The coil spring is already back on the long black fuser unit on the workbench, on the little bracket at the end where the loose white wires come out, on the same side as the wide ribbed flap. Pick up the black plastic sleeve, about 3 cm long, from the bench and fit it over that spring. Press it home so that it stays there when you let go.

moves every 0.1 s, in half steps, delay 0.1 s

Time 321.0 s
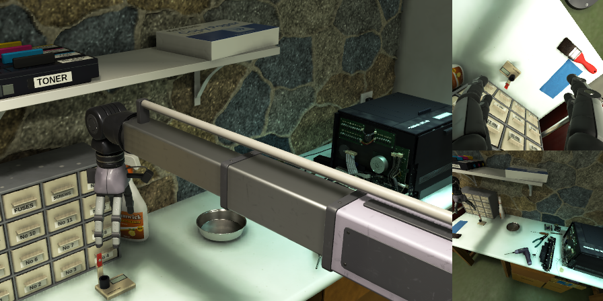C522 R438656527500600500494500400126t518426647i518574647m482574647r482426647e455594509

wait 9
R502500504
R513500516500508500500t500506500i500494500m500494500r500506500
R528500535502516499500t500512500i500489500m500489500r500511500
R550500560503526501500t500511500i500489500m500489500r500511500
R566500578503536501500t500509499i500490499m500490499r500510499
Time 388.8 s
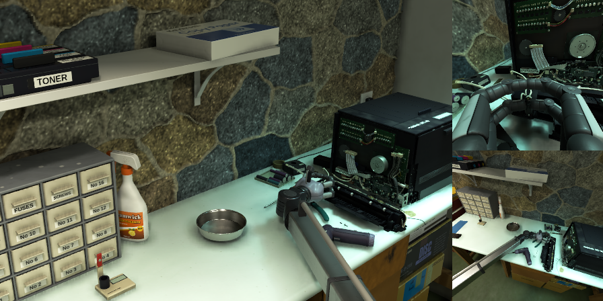C522 R584699676559507581581501441000t518495630i518504630m482511629r482491629e552695602

R499498503
hold
hold
R500498500
hold
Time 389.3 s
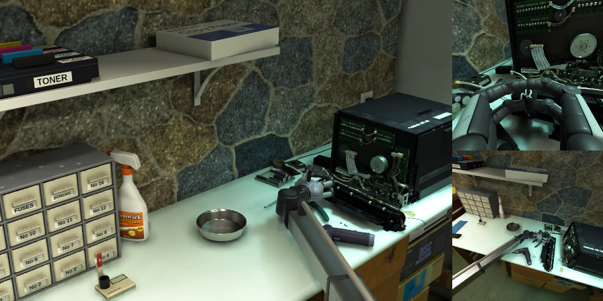C522 R584699677559507581581502441000t518495630i518504630m482511629r482490629e552694602

hold
R500500500
hold
hold
hold
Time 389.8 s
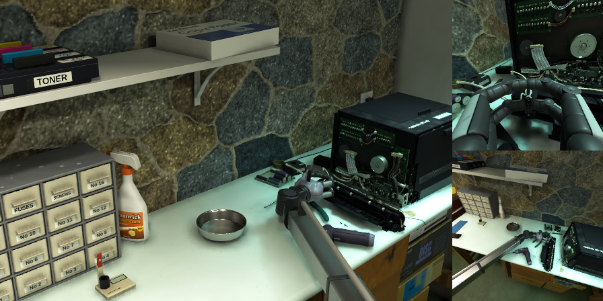C522 R584698677559507581581502441000t518495630i518504630m482510629r482490629e552694602

Rr500534468
hold
hold
hold
hold
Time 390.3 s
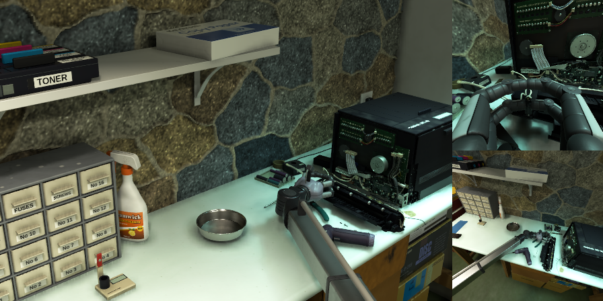C522 R584698677559507580581502441000t518495630i518504630m482510629r482490629e552694602

hold
hold
hold
hold
hold
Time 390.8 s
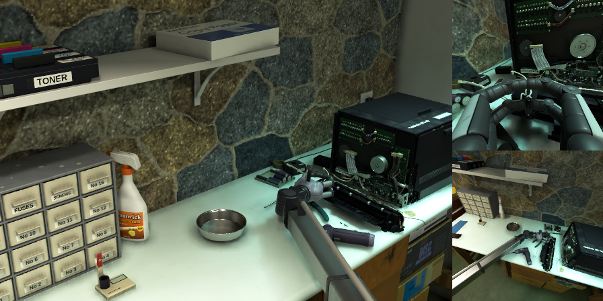C522 R584698676559507580580502441000t518495630i518504630m482510629r482490629e552694602

hold
hold
hold
hold
hold
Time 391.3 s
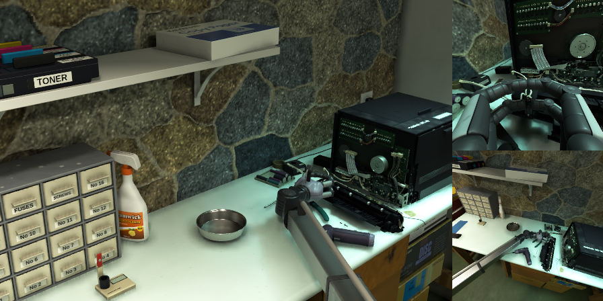C522 R584698676559507580580502441000t518495630i518504630m482510629r482490629e552694602

hold
hold
hold
hold
hold
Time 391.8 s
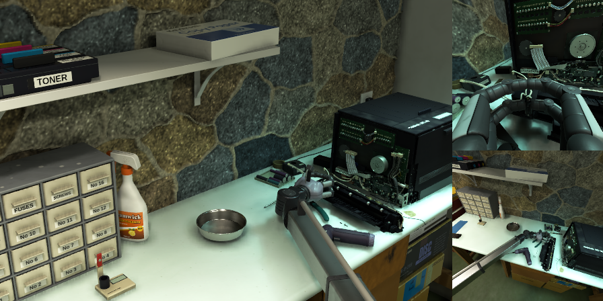C522 R584698676559507580580502440000t518495630i518504630m482510629r482490630e552694602

hold
hold
hold
hold
hold
hold
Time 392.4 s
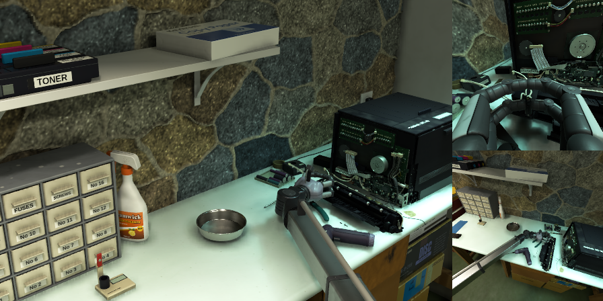C522 R584698676559507580580502440000t518495630i518504630m482510629r482490630e552694602

hold
hold
hold
hold
hold
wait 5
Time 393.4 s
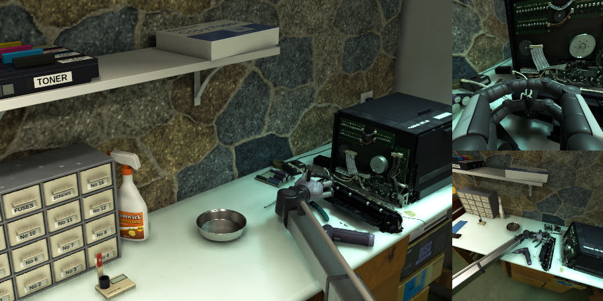C522 R584698676559507580580502440000t518495630i518504630m482510629r482490630e552694602

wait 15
Rt500522481i500468468m500467471r500533471
Rt500511489i500481483m500478484r500521484
Rt500496498i500502497m500497497r500503497
Rt500490502i500512501m500506501r500494501
Rt500491502m500506501r500494501
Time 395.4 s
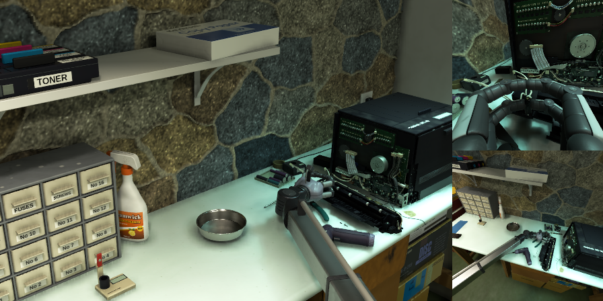C522 R584699677559507580581502441001t518490629i518507628m482512629r482488630e552694602

Rm500506502r500494501
Ri500504501m500505502r500497500
Rr500499500
R500498500502500499500m500503501r500501500
R498492496504500498500
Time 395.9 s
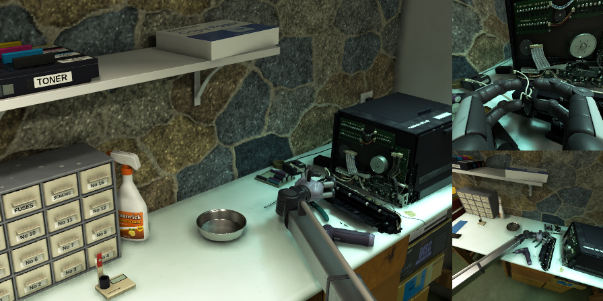C522 R584698676559507581581502441016t518484631i518515631m482517631r482483631e552694602

R495486491507500496500t500499500i500502500m500503501r500499500
R491478487509500495500m500501500r500499500
R485470481511500492500t500496500i500504500m500502500r500496500
R479462473515500490500t500497500m500501499r500497500
R475456466517500489500t500496500i500504500m500503499r500496500
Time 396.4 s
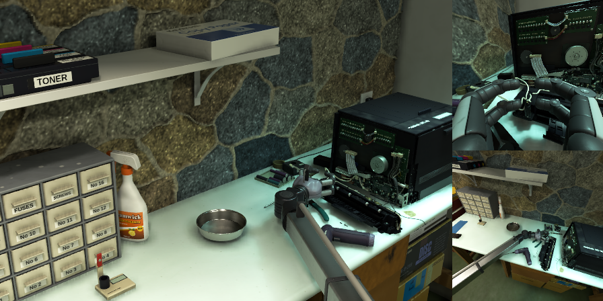C522 R581691672559496581581503441022t518481631i518519631m482520631r482481631e549694598

R471454461518500486500t500496500i500504500r500496500
R471458463516500487500t500497500
R477468469513500491500
R483478477510500493500
R488486486
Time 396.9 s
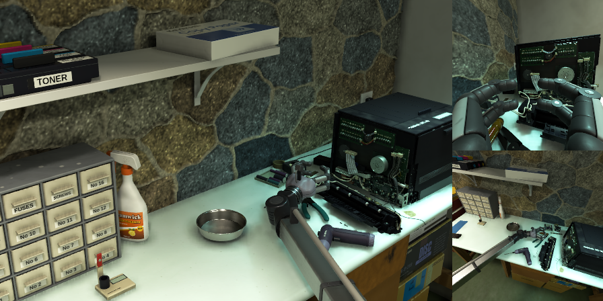C522 R574681663557479579581503442030t518477631i518523631m482522630r482477631e544694590

R494492492504500498500
R498496496
hold
hold
hold
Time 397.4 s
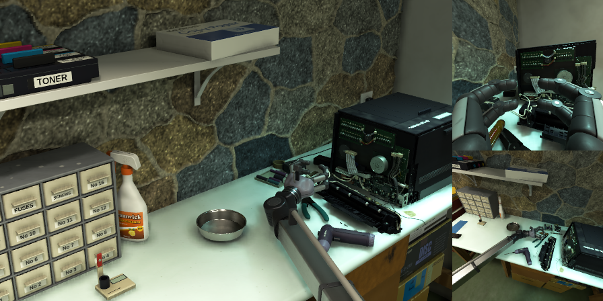C522 R574680662557478579581503442030t518477631i518523631m482522630r482477631e544694589

hold
hold
hold
hold
hold
